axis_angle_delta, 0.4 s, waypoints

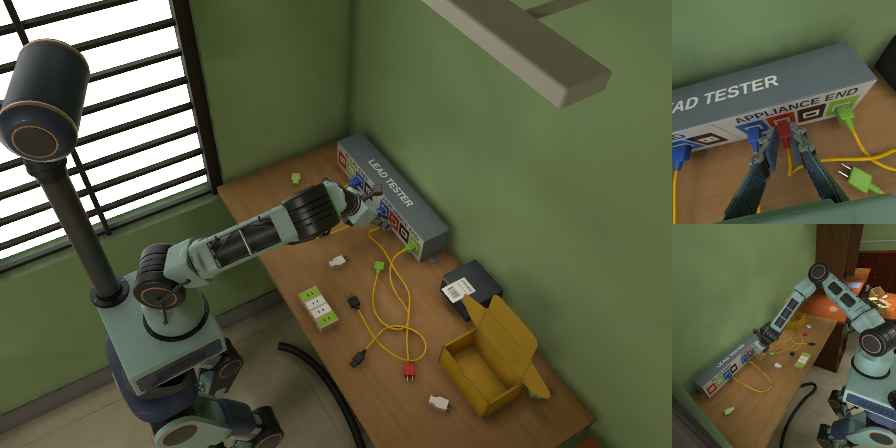R 669 57 64, 66 -2 -75, -3 -100 1, 21. Base. Camera -63 -806 1378, 35 54 -76, 85 -53 1

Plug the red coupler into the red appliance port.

position: 0.9 -0.2 0.2; rotation: -0.12 -0.98 -0.14 0.5; gripper: 0.0
base: 0.0 0.0 0.0
